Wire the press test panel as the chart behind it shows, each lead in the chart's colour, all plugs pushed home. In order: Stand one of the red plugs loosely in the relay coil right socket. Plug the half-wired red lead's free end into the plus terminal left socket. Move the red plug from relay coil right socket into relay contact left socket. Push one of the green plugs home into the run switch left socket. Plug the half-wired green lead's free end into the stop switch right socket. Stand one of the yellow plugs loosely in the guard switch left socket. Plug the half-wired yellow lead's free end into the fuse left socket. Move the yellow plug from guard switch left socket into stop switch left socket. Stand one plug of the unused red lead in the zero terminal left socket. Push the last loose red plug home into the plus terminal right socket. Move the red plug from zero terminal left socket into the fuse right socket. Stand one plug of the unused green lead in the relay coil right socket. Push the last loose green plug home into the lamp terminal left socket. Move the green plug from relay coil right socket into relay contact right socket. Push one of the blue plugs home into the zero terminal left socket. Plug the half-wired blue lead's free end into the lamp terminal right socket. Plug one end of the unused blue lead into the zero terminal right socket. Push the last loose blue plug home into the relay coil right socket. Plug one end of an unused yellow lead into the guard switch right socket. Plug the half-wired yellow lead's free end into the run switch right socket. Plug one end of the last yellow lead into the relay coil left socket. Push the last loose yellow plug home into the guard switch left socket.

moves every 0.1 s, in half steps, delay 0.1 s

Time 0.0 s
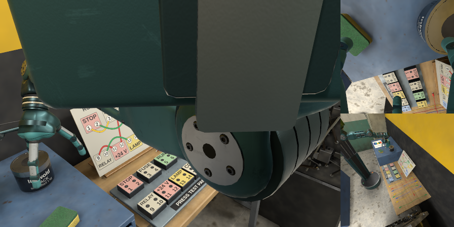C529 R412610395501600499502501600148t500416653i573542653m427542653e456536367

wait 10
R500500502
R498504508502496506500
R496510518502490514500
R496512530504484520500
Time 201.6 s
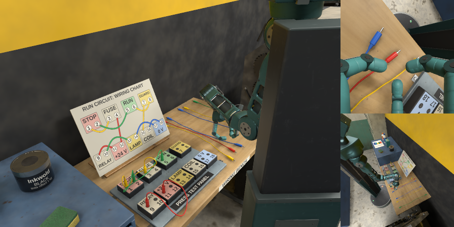C529 R558671502530587460456476413029t500476637i519511637m481511637e567624454

Rt500501500i499499500m501499500
Rt500501499i496498498m504498498
R501504498t500500501i502501502m498501502
R511518493500490500500t500504498i495497497m505497497
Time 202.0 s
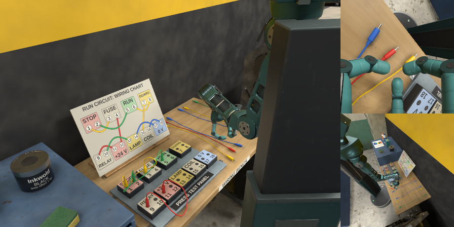C529 R558671502530586460456475414022t500479635i516509635m484509635e567624454

R520534488500478500500t500501501i502501502m498501502
R523546485502474501500
R520550485502474501500
R512546492500482500500
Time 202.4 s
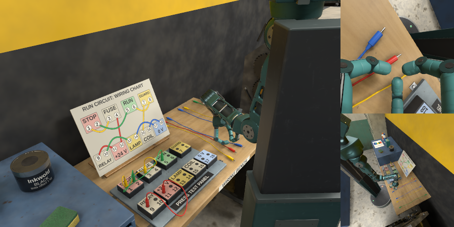C529 R562679500536587465470475408022t500480636i516510636m484509636e572625447

R504538498
R500524500
R500512500
R500504500
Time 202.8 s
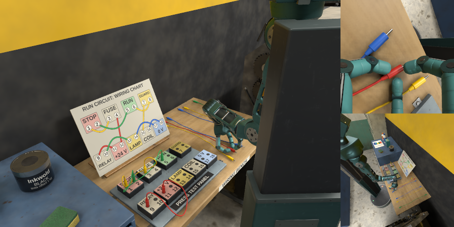C529 R563686499538586467475475407023t500480636i517510637m483510637e572625446

Rt500503500i497498500m502499500
Rt500505500i495497500m504498500
hold
R500502500500500500500t500504500i497498500m504498500
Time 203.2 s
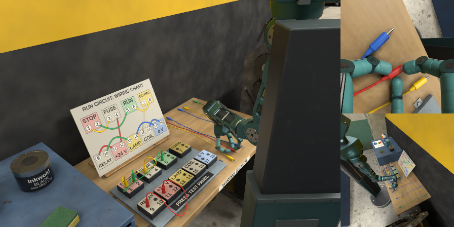C529 R563686499537587467475475406017t500484636i514508637m485509636e572625446

Rt500501499i497498498m502499499
Rt500503498i495497497m504497497
R501500498t500504497i493496495m506496495
R501494498i495497497
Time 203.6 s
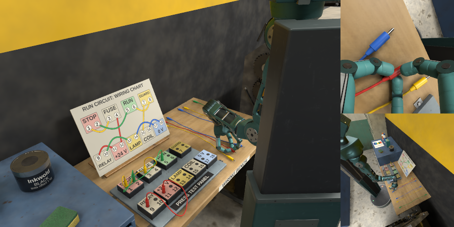C529 R563686499537587467475475406011t500486636i511506635m487507636e572625446

R500488500i498499500m506496496
R500478500i502501503m505497497
R500470500t500503498
R500466500m504496496
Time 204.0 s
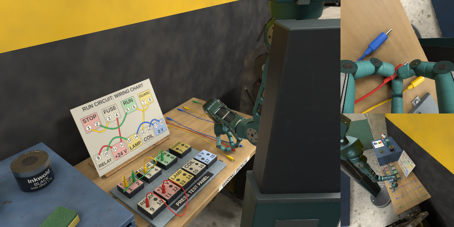C529 R563683499537587467475475406009t500486636i509505634m488507636e572625446

R500466500m504496496
R500478500
Rm504496496
Rm504496496
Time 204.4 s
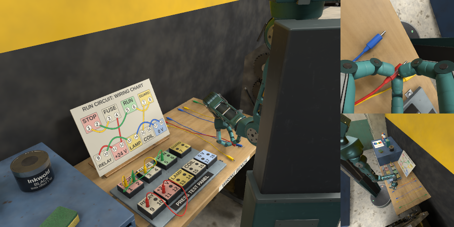C529 R563677499537587467475475406010t500486636i510506635m488507636e572625446

Rm504496496
Rm504496496
Rm504496496
R500498500m504496496
Rm504495496
Rm504495496
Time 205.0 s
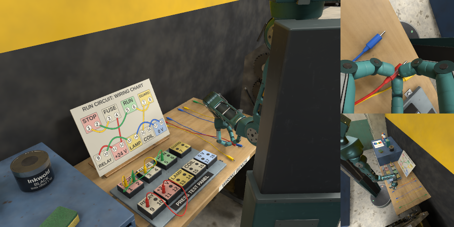C529 R563677499537587467475475406010t500486636i510506635m488507636e572625446

Rm504495496
Rm504495496
Rm504495496
R511492506502502501500m505495496
R527476517503504500500m505494495
R544460528507508501500m505494495
R556448539513512503500t500504497m505494495
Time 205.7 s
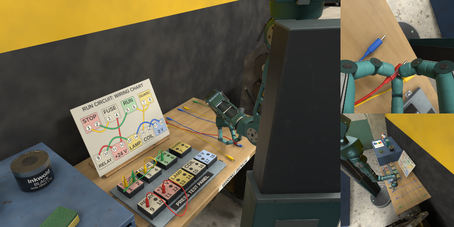C529 R567673502536587467473476407010t500486636i510506635m488507636e573625446

R565440543515516504500m505494495
R571436546516518503500m505494495
R573436547516518503500t500505497i499499499m506493494
R570434547519518502500i498498499m507493494
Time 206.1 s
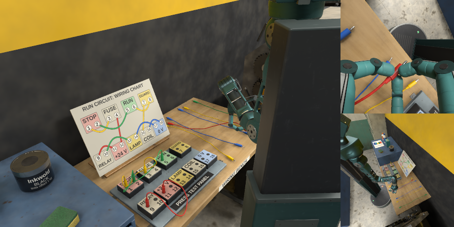C529 R582660512529592474462486409010t500486636i510506635m488507636e575625451

R570434547519520502500m507492493
R570434547516520503500i499499500m506493494
R570436547516518503500t500503498i502501502m504495496
R570436547519518502500m504495496
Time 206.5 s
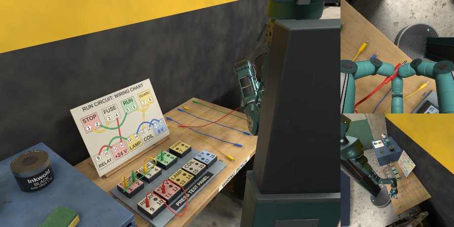C529 R595648521523595481450495413009t500486636i509505635m488507636e576623459

R570436547519520502500m504495496
R568436546516518503500m504495496
R564442542516516503500m504495496
R554452535514514501500i500499500m504495496
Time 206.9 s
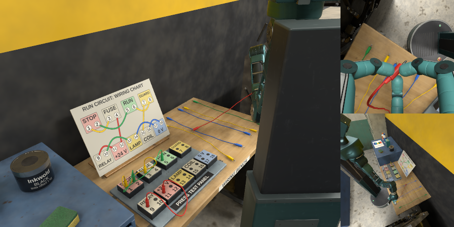C529 R612632533518598492437505422011t500486636i511506636m488507636e584617474

R521470515509508502500m504495496
R474494491503498503500m504495496
R433512471502492501500m504495496
R412518459500488503500m504495496
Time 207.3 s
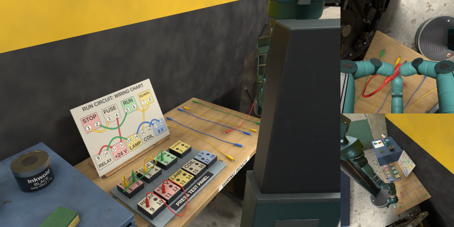C529 R612628535516599497435508425011t500486636i511506636m488507636e583617474

R403520454499486504500m504495496
R402522453499486504500t500504497i499499499m505494495
R402524453499486504500i498498498m505494495
R402524453499486507500t500505497i497498498m506493494
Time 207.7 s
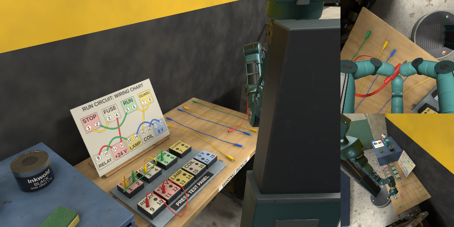C529 R591632525514599499443507418010t500486636i511506636m488507636e575622462

R400522454499486507500i497497498m507493494
R400522454498486506500t500506496m507492493
R400522454498486506500m507492493
R402522453498486506500t500505497i500499500m506493494
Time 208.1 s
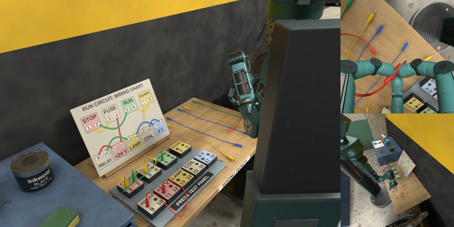C529 R569637514510599499452505413009t500486636i509505634m488507636e572624452

R402524453499486507500i501500501m506493494
R402522455499486507500t500504497m505493494
R400522454498486506500i502500502m505493495
R400522454498486506500m505494495
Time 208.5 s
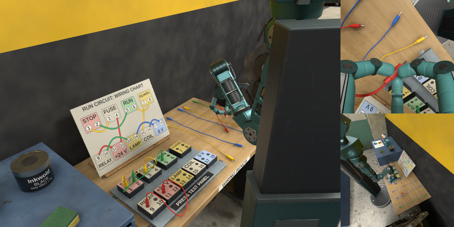C529 R548642503507600500461503408009t500486636i509505635m488507636e570625446

R400524454499486507500m505494495
R400528454499486507500m505494495
R412544459498486506500m505494495
R429568467498486506500m505494495
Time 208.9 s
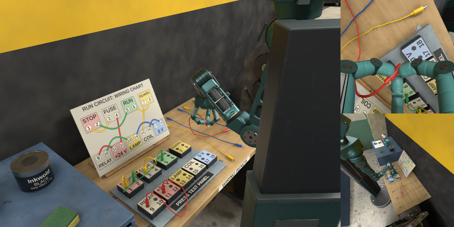C529 R526648493503600500472501404010t500486636i510506636m488507636e566625444

R454586477499488507500m505494495
R480594489501490506500i500499500m505494495
R498588496499494504500m505494495
R503570500m505494495
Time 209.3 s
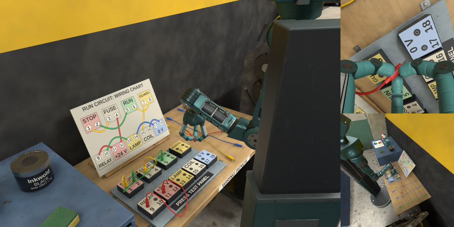C529 R518667488501600500480500402010t500486636i510506636m488507636e571626441

R504544498m505494495
R508518494m505494495
R510502490t500503498i501500501m504495496
R515494489t500501499i499499498m502497498
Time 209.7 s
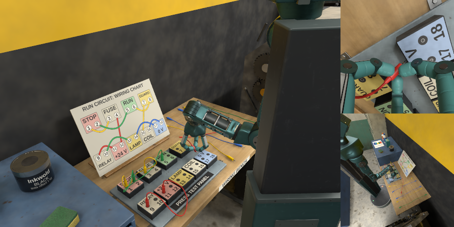C529 R519675488499600500480500402010t500486635i510506636m488507636e574626439

R515490489t500502499i498499498m504496497
R515490489m504496497
R513492487m504496497
R513496487t500503498m504496496
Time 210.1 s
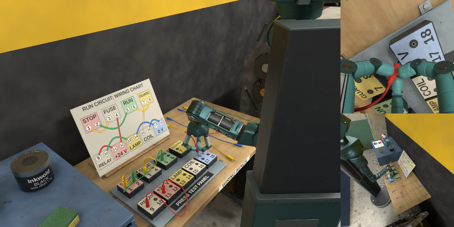C529 R522673485499600500480500402009t500485636i509505634m487507636e576626438

R510498490m504496496
Rm504496497
R499494502m503496497
R495486506t500504498i499499499m504495497
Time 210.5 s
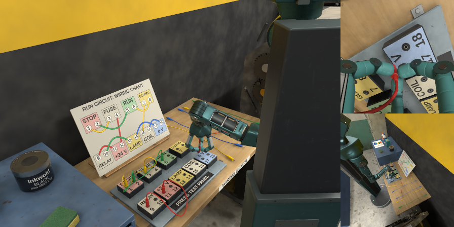C529 R524672483499600500480500402009t500485636i508505634m488507636e578626437

R496480502t500505497i497498498m505495496
R501480493m505495496
R507484479m505495496
R512492466m505495496
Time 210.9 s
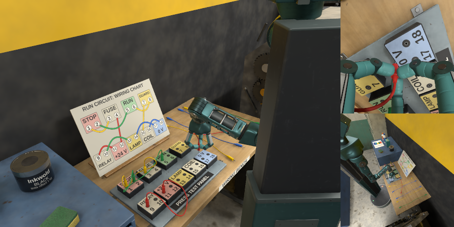C529 R523668483499600500480500402008t500486636i507504634m488507635e578626437

R515498460m505495496
R514502465m505495496
R509502476m505495496
Rm505495496
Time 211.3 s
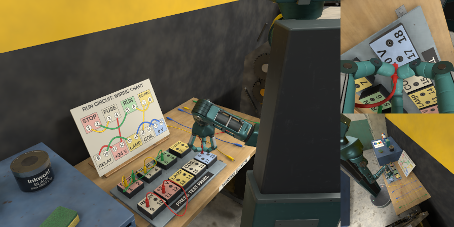C529 R526668475499600500480500402007t500486636i507504634m488507635e583626435

R501500498m505495496
Rm505495496
Rm505495496
R500502500t500507495i494496495m508492493
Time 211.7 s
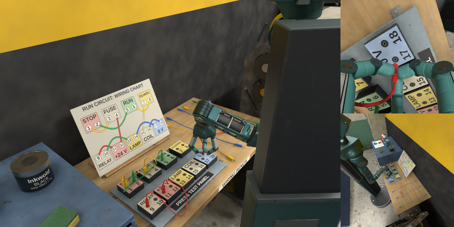C529 R527668474499600500480500402007t500486636i507504634m488507635e583626435

R502508501t500509494i492495493m510491491
R502512501m510491491
R500512500m511491491
R497508500m511491491
